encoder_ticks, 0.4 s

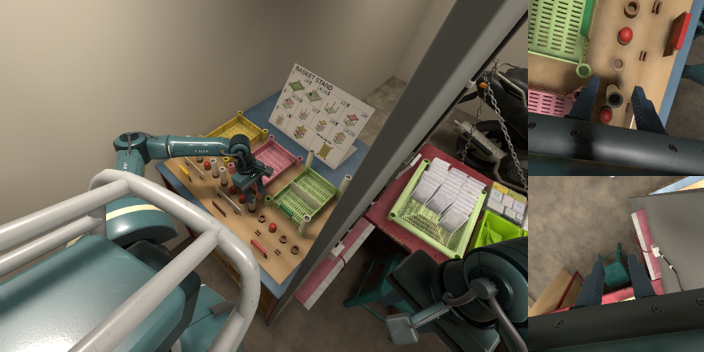R joints 132 41 -93 104 -52 106 -113, 359 -162 471, 0 0 -100, 0 100 0, 32. L joints 41 69 -49 108 -91 75 -48, 417 293 134, 7 -35 -94, -98 -18 0, 44. Torso joints 467. Base. Camera 140 -69 897, 37 44 -82, 81 -59 5
3549,2518,991,3228,1451,3252,763,32,2518,2835,1488,3279,1008,2904,1497,44,467,0,0,2048

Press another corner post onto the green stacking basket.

3549,2518,991,3229,1452,3252,764,32,2453,2811,1456,3220,973,2825,1422,44,467,0,0,2048
